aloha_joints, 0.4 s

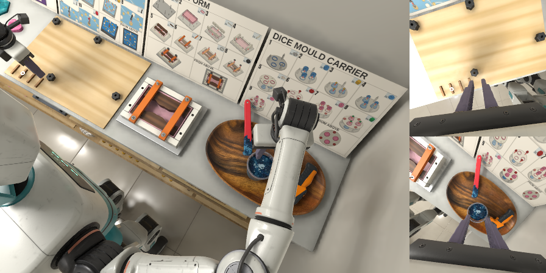R joints 129 47 -126 77 -64 91 -17, 515 -363 212, 0 0 -100, 63 -78 0, 45. L joints 121 105 -111 126 90 -102 25, 281 447 95, 1 -1 -100, 4 -100 1, 22. Torso joints 382. Base. Camera 239 -361 962, 25 21 -94, 64 -77 0
[2.118, 1.831, -1.930, 2.207, 1.571, -1.777, 0.439, 0.18, 2.250, 0.825, -2.194, 1.347, -1.125, 1.591, -0.293, 0.35, 0.382, 0.000, 0.000, 0.000]

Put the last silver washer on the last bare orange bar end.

[1.946, 1.994, -1.768, 2.001, 1.490, -1.762, 0.189, 0.18, 2.249, 0.825, -2.194, 1.348, -1.126, 1.590, -0.293, 0.35, 0.382, 0.000, 0.000, 0.000]
